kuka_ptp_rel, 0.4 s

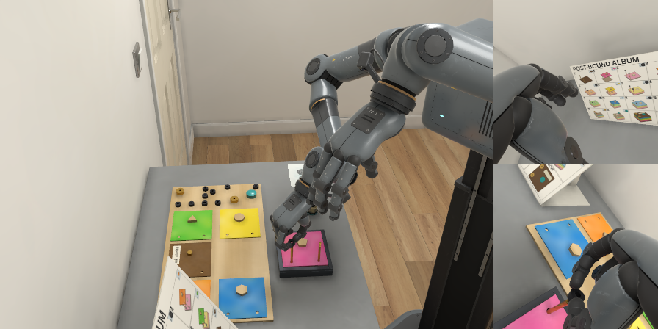R joints 6 63 -51 125 5 -62 78, 456 -220 945, -1 1 -100, 99 -11 -1, 4, tips 16 30 107, 25 57 109, 6 45 63, -14 43 57. L joints 99 57 -64 86 -102 85 -129, 604 60 1367, 0 0 -100, -100 0 0, 96, tips 17 13 122, 29 -106 123, 6 -107 125, -18 -107 121. Torso joints 817. Base. Camera 1103 477 1858, -49 -66 -58, -79 61 -3

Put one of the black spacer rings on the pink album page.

R: PTP_REL {A1 -0.64, A2 -2.34, A3 -1.23, A4 -3.89, A5 -2.54, A6 2.36, A7 0.31}
R: GRIP(0.0)
L: PTP_REL {A1 -0.01, A2 -0.22, A3 -0.06, A4 -0.35, A5 -0.04, A6 -0.06, A7 -0.15}
